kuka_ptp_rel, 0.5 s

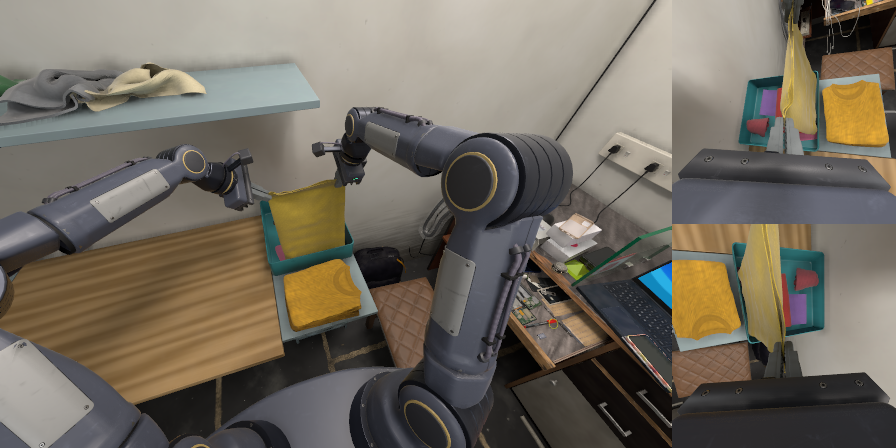R joints -22 27 -21 79 -3 53 90, 595 -186 1136, 39 15 -91, 92 1 40, 3. L joints 12 39 43 80 -21 46 -70, 590 20 1137, 33 -58 -75, -92 -2 -39, 2. Torso joints 557. Base. Camera 50 -22 1571, 65 -19 -73, -28 -96 0

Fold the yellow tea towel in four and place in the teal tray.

R: PTP_REL {A1 -0.12, A2 -0.16, A3 -0.03, A4 0.32, A5 -0.08, A6 -0.16, A7 0.10}
R: GRIP(6.0)
L: PTP_REL {A1 0.02, A2 -0.07, A3 0.02, A4 0.08, A5 0.01, A6 -0.04, A7 0.01}
L: GRIP(2.1)
